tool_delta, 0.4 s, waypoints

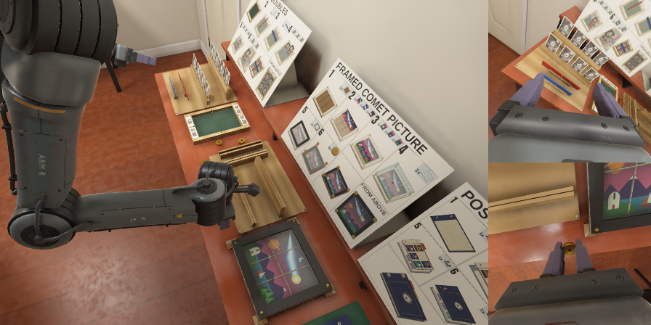R -64 747 388, 0 100 0, 37 0 -93, 24. L -374 636 1012, 76 53 38, 60 -34 -72, 94. Base. Camera 807, 0 78 62, 100 1 0

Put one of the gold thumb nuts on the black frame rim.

R501555503500500484492 L501500500 B500500500
